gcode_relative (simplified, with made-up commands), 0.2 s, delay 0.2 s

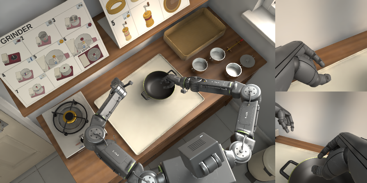R 586 -54 157, 3 66 -75, 90 31 30, 10, tips 13 24 104, 12 55 106, 6 37 62, -8 34 56, -18 33 50. L 662 174 151, 11 -40 -91, -92 -39 7, 10, tips 13 -24 105, 13 -55 106, 6 -37 62, -8 -34 55, -18 -33 50. Base. Camera -1 267 1629, 37 -10 -92, -29 -96 -1

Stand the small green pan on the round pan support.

T1 G91 G1 X0.0 Y-33.7 Z-3.1 A-1.7 B-2.2 C6.5 S9.7
T2 G91 G1 X-3.1 Y-25.3 Z-4.9 A-4.8 B0.7 C6.7 S9.6
